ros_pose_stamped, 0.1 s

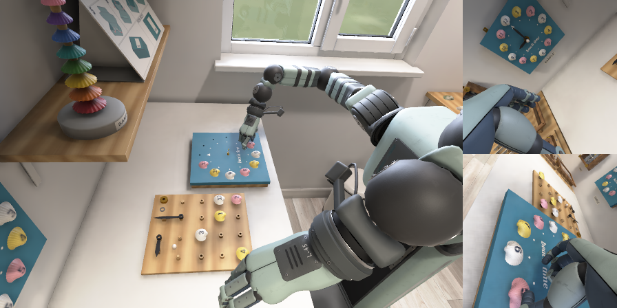R 369 -403 51, 0 0 -100, 64 77 0, 29, tips 13 11 91, 13 68 92, 5 37 62, -8 34 55. L 527 193 334, 0 0 -100, -100 0 0, 81, tips 13 10 103, 18 -89 104, 3 -89 105, -11 -90 102. Base. Camera 615 303 672, -19 -72 -67, -98 19 7
right_pose: {position: {x: 0.3691, y: -0.4026, z: 0.0512}, orientation: {x: 0.341, y: 0.940, z: 0.000, w: 0.001}}
right_gripper: {position: 0.0291}
right_thumb: {thumb_x: 0.0131, thumb_y: 0.0105, thumb_z: 0.0908}
right_index: {index_x: 0.0129, index_y: 0.0679, index_z: 0.0915}
right_middle: {middle_x: 0.0052, middle_y: 0.0365, middle_z: 0.0619}
right_ring: {ring_x: -0.0082, ring_y: 0.0341, ring_z: 0.0552}
left_pose: {position: {x: 0.5272, y: 0.1933, z: 0.3343}, orientation: {x: 0.707, y: -0.707, z: -0.001, w: 0.000}}
left_gripper: {position: 0.0806}
left_thumb: {thumb_x: 0.0126, thumb_y: 0.0103, thumb_z: 0.1033}
left_index: {index_x: 0.0177, index_y: -0.0890, index_z: 0.1043}
left_middle: {middle_x: 0.0034, middle_y: -0.0895, middle_z: 0.1053}
left_ring: {ring_x: -0.0106, ring_y: -0.0901, ring_z: 0.1021}
base: {forward: 0.0000, left: 0.0000, turn_left: 0.000}

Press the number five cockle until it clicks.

right_pose: {position: {x: 0.3717, y: -0.3986, z: 0.0482}, orientation: {x: 0.341, y: 0.940, z: 0.000, w: 0.001}}
right_gripper: {position: 0.0294}
right_index: {index_x: 0.0126, index_y: 0.0684, index_z: 0.0916}
right_middle: {middle_x: 0.0052, middle_y: 0.0366, middle_z: 0.0620}
right_ring: {ring_x: -0.0082, ring_y: 0.0340, ring_z: 0.0545}
left_pose: {position: {x: 0.5270, y: 0.1932, z: 0.3344}, orientation: {x: 0.707, y: -0.707, z: -0.001, w: 0.001}}
